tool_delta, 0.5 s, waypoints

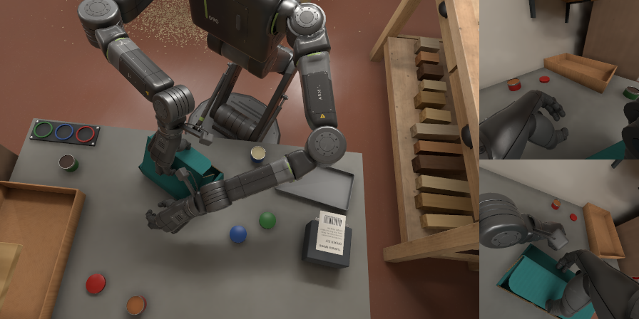R -130 842 345, 19 95 24, -59 30 -75, 62, tips 15 8 124, 24 85 126, 6 85 125, -10 40 66, -22 39 60. L -200 952 226, -53 77 36, 61 5 79, 20, tips 15 -29 124, 24 -64 125, 6 -64 125, -10 -40 66, -22 -39 60. Base. Camera 1009, 4 92 38, 100 -4 0

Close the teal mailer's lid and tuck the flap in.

R501497532457500500485t501508500i500497500m500497500r500500498l501500498 L499500499500500500500t500500500i500500501m500500500r500500500l500500500 B500500500
